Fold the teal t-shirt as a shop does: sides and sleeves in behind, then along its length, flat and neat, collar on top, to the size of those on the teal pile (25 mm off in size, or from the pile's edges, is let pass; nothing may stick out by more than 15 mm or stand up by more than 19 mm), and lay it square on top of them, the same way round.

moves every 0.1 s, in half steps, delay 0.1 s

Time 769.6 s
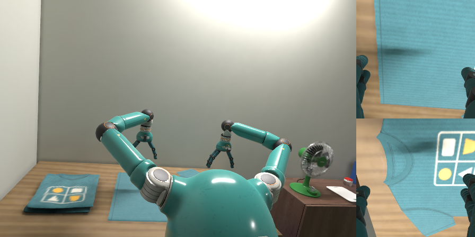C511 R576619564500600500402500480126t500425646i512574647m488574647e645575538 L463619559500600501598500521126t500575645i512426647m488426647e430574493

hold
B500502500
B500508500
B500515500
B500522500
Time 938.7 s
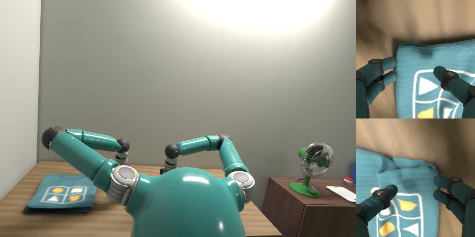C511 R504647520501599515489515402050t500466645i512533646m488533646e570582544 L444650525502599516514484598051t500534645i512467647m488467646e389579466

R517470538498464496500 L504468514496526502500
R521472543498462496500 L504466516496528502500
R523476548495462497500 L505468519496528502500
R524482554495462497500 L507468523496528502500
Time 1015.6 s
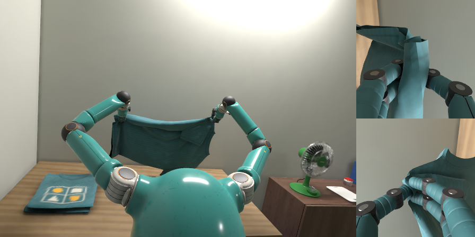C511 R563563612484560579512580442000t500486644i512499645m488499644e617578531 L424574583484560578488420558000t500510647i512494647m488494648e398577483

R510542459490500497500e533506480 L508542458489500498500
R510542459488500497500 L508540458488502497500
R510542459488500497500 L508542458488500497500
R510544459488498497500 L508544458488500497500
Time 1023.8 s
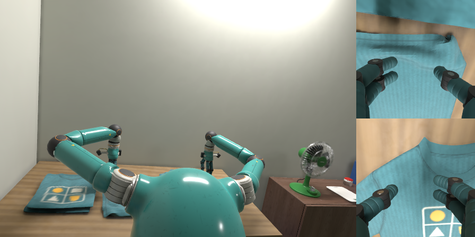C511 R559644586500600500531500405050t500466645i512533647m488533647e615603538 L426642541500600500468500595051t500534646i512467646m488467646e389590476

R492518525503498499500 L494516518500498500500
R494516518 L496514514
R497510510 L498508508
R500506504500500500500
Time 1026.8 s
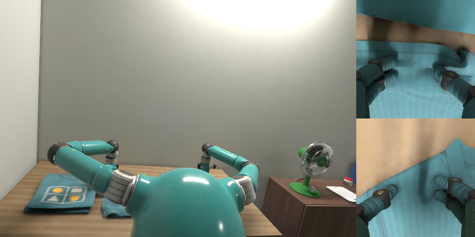C511 R559665593500600500533500406050t500466645i512533647m488533647e612613540 L424664542500600500466500594051t500534646i512467646m488467646e389598477

R500506500
R500508500 L500504500
L500504500
L500504500
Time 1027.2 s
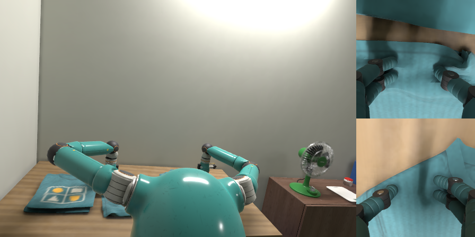C511 R559665593500600500533500406049t500466645i512533647m488533647e612613540 L424665542500600500466500594051t500534646i512467646m488467646e389599477

Rm500501500
Lm500500501
R500508500500500500500
hold
Rt500502500i500498500m500498500 Lt500497500i500502500m500502500
Rt500505500i500495500m500496500 L499504502t500495500i500505500m500505500
Lt500495500
Rt500505500m500495500 Lt500495500i500505500m500505500
Rt500505500i500495500m500496500 L499506502t500495500i500505500m500505500
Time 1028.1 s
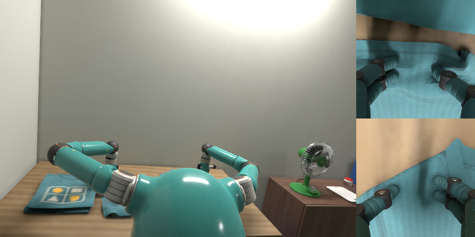C511 R559665593500600500534500406045t500469645i512531646m488531646e611613540 L424665542501600500467500594045t500531646i512470646m488469646e389599477

Rt500505500m500496500 Lt500495500i500505500m500505500
Rt500505500i500495500m500496500 Lt500495500i500505500
Rt500505500m500496500 Lt500495500i500505500m500505500
Rt500505500i500496500m500496500 Lt500495500i500505500
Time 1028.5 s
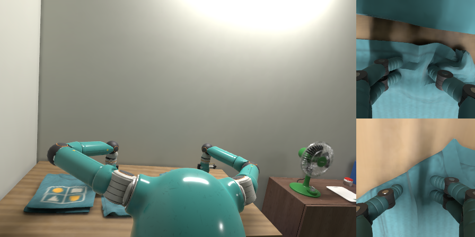C511 R559665593500600500533500406036t500474645i512527646m488527646e612613540 L424665542501600500467500594035t500526646i512475646m488472646e389599477

Rt500505500i500496500m500496500 Lt500495500i500505500m500504500
Rt500505500i500496500m500496500 Lt500495500i500505500m500504500
Rt500505500i500496500m500496500 Lt500495500i500505500m500504500
Rt500505500i500496500m500496500 Lt500495500i500505500m500504500
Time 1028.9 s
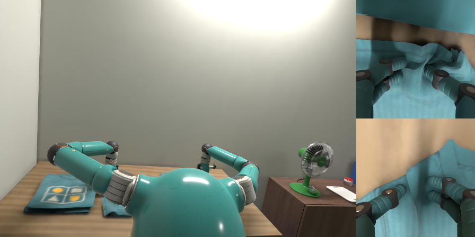C511 R559665593500600500533500406026t500479645i512523646m488523646e612613540 L424665542501600500467500594025t500520646i512481646m488475646e389599477

Rt500505500i500496500m500496500 Lt500495500i500505500m500504501
Rt500505500i500496500m500496500 Lt500495500i500505500m500499501
Rt500505500i500496500m500496500 Lt500495500i500505500
Rt500505500m500496500 Lt500495500i500505500m500498500
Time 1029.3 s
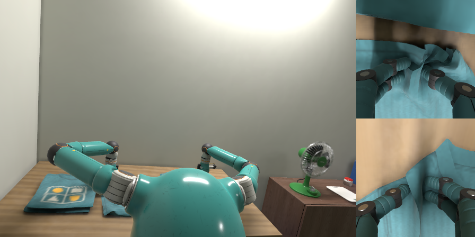C511 R559665593500600500533501406017t500485645i512519646m488519646e612613540 L424665542501600500467500594016t500514646i512486647m488477646e389599477

Rt500504500i500496500m500496500 L500504500t500494500i500505500
Rt500504500m500496500 Lt500494500i500505500
Rt500504500i500496500m500496500 L500506500t500494500i500505500
Rt500504501m500496501 Lt500494500i500505500
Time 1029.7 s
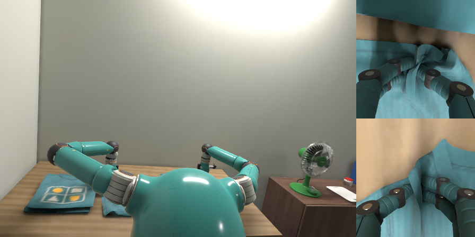C511 R559665593500600500534501406010t500489645i512516646m488516646e612613540 L424665543500600500466500594008t500509646i512491647m488476646e389599477

Rt500504501i500497501m500496501 Lt500494500i500506500
Rt500504500i500496500m500496500 L500506500499500502500t500498499i500507499
R502510501t500506500m500494500 L500506500t500495498i500505498m500501500
Rt500502500i500495500m500494500 Lt500486493i500512494m500509498
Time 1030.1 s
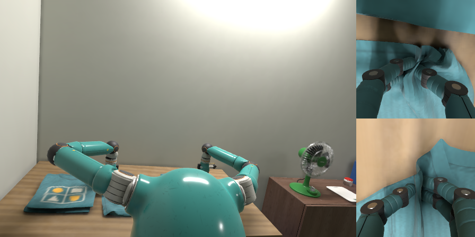C511 R559665593499600501534501406003t500493646i512513647m488513647e612613540 L424665543500600500466500594005t500506647i512493648m488476646e389599477

Ri500495500 Lt500478488i500517491m500515496
R501510498t500501499i500494500m500499499 Lt500475486i500521490m500517495
R502508501i500493499 Li500521490m500512496
Ri500492499 Lt500477486i500522490
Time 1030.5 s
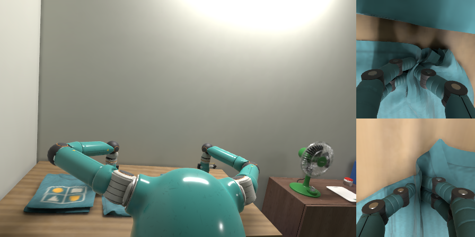C511 R559665593500600500533501406002t500492647i512512648m488512648e612613540 L424665543500600500466500594000t500504646i512492647m488487644e389599478

Rt500510496i500493497m500491497
R500508500t500518491i500487494m500485494
Rt500525485i500482490m500479491 L500506500
Ri500481491
Rt500524486
hold
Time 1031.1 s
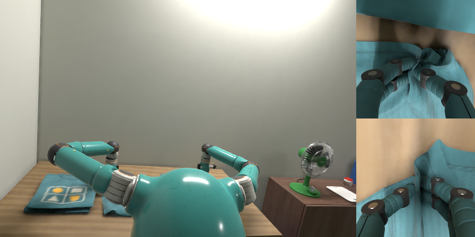C511 R559665593500600500533501406000t500494646i512511647m488512647e612613540 L424665543499600500466500594000t500504646i512492647m488487643e389599478

hold
hold
R500508500
hold
hold
hold
L500508500
hold
L500506500
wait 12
R503502499 L500500500
R504496500 L499494502
R504488500 L497486501
R504480500 L497478501
R506478501 L499476502t500477486
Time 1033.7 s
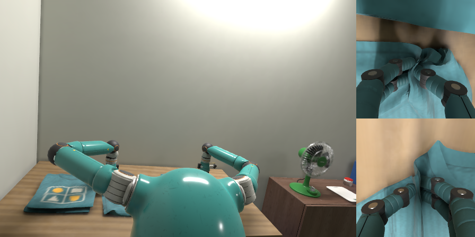C511 R559664593500600500533500406000t500494646i512510647m488512647e612613540 L424664543500600500466500594000t500504646i512492648m488488643e389598477

R506478501 L499476502
R506476501498500499500 L499476502
R506476501 L499478502
R504478500 L499480502
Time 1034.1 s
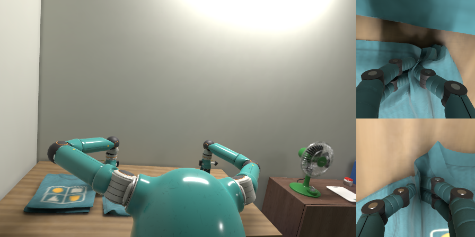C511 R561659593500600500533500406000t500494646i512511647m488512647e612610540 L424658543500600500466500594000t500504646i512491648m488488643e389597477

R504480500 L499480502
R503482502 L499482502
R503486502 L498484499
R502492501
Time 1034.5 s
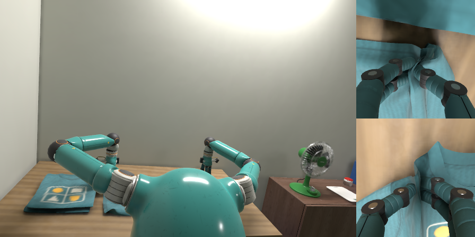C511 R561654593500600499533499406000t500494646i512510647m488512647e612609540 L424654543500600500466500594000t500503646i512491648m488488643e389595477

L500498500
hold
hold
hold
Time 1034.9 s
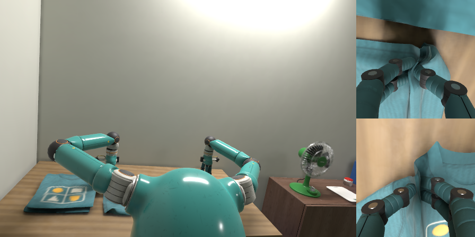C511 R562653594500600499533499406000t500494646i512510647m488512647e612608540 L424653543500600500466500594000t500503646i512491648m488488643e389595477

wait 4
R503488495503500499500 L501490498
R507474492504500500500 L504478498503500499500
R508470491506500501500 L504472498506500501500
R506472490505500503500 L502470497506500501500
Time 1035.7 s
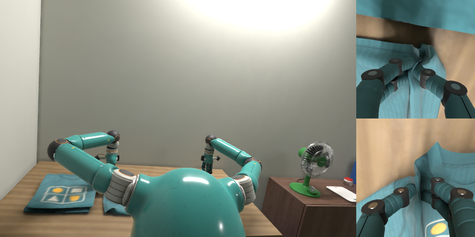C511 R562650593500600502533502406000t500494646i512510647m488512647e614607539 L424650543500600502466499594000t500503646i512491648m488488643e389594476

R506470490505500503500 L503470495506500501500
R508468491505502503500 L505468496505502503500
R508466491506502501500 L504466498505502503500
R509464489508502502500 L504464498508502502500
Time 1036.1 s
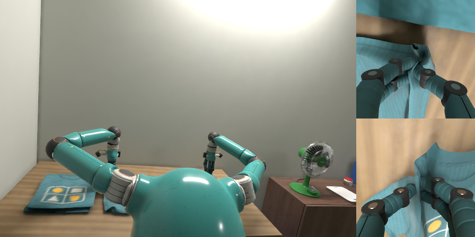C511 R564643590498600506533507406000t500494646i512510647m488512647e617604537 L425643542498600506467494594000t500503646i512491648m488488643e388592474

R509462489508502502500 L504462498508502502500
R509460489508502502500 L505460499508502502500
R508458491508502502500 L505460499508502502500
R511458490510502503500 L504458498510502503500
